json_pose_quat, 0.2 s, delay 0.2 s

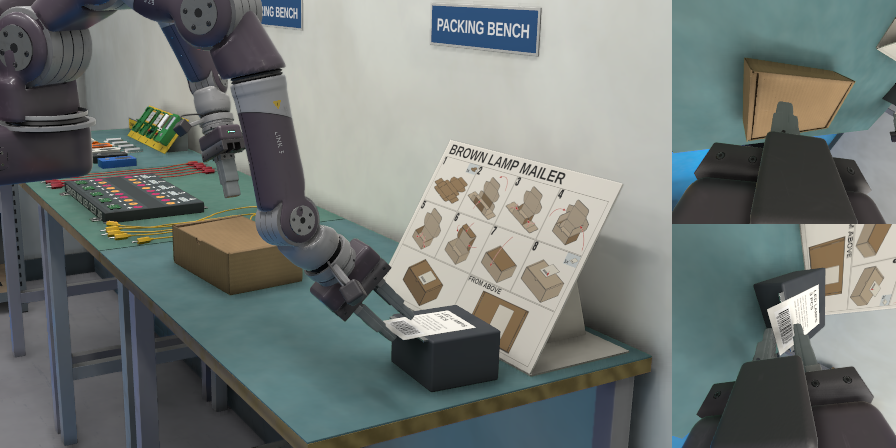R 407 -542 90, 69 -12 -71, 70 -14 70, 28. L 515 112 138, -1 -40 -91, 1 -91 40, 0. Base. Camera -365 -1502 546, 56 79 -25, 82 -57 0
{"right": {"position": [0.407, -0.542, 0.090], "rotation": [0.290, 0.713, 0.589, 0.246], "gripper": 0.028}, "left": {"position": [0.515, 0.112, 0.138], "rotation": [0.206, 0.978, 0.006, -0.005], "gripper": 0.000}, "base": [0.000, 0.000, 0.000]}

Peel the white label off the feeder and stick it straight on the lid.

{"right": {"position": [0.406, -0.539, 0.090], "gripper": 0.000}, "left": {"position": [0.515, 0.113, 0.138], "gripper": 0.001}}
